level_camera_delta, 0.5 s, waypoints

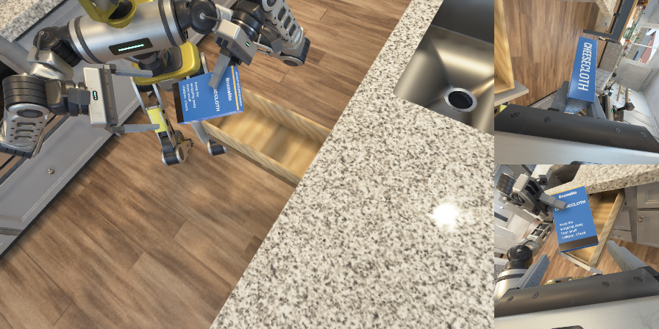R -262 427 335, 78 54 32, 9 40 -91, 110. L -108 439 379, -51 50 -70, -29 -87 -41, 29. Camera 1503, -8 93 37, 100 9 0

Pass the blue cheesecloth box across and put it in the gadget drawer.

R563545525499499499500 L500500500500500500497
